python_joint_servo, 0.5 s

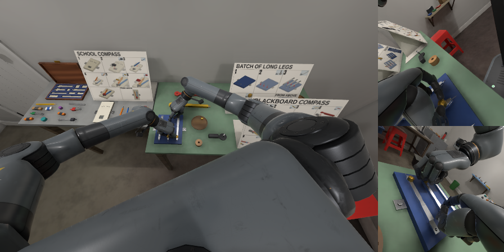R joints 33 34 -39 70 93 -71 -83, 542 -135 21, -2 14 -99, -14 98 14, 0, tips 35 77 94, 30 110 121, 6 40 65, -13 38 59. L joints 57 33 -84 89 98 -48 -65, 432 -38 24, 1 0 -100, 48 88 1, 2, tips 17 -32 107, 25 -57 109, 6 -45 64, -14 -42 57. Torso joints 740. Base. Head -24 61. Camera 109 -26 696, 44 -19 -88, -40 -92 0
right.servo_j([0.577, 0.590, -0.672, 1.226, 1.616, -1.238, -1.449])
right.gripper.move(0.000)
right.move_thumb(0.035, 0.077, 0.094)
right.move_index(0.030, 0.110, 0.121)
right.move_middle(0.006, 0.040, 0.065)
right.move_ring(-0.013, 0.038, 0.059)
left.servo_j([0.996, 0.568, -1.465, 1.561, 1.719, -0.846, -1.135])
left.gripper.move(0.002)
left.move_thumb(0.017, -0.032, 0.107)
left.move_index(0.025, -0.057, 0.109)
left.move_middle(0.006, -0.045, 0.064)
left.move_ring(-0.014, -0.042, 0.057)
torso.move(0.740)
base.move(0.000, 0.000, 0.000)
head.move(-0.413, 1.073)

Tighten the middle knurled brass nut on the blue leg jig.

right.servo_j([0.578, 0.589, -0.677, 1.225, 1.610, -1.235, -1.447])
right.move_index(0.030, 0.108, 0.121)
left.servo_j([1.064, 0.322, -1.430, 1.240, 1.837, -1.315, -1.778])
left.gripper.move(0.000)
left.move_thumb(0.018, -0.037, 0.105)
left.move_index(0.025, -0.052, 0.106)
left.move_ring(-0.013, -0.042, 0.057)
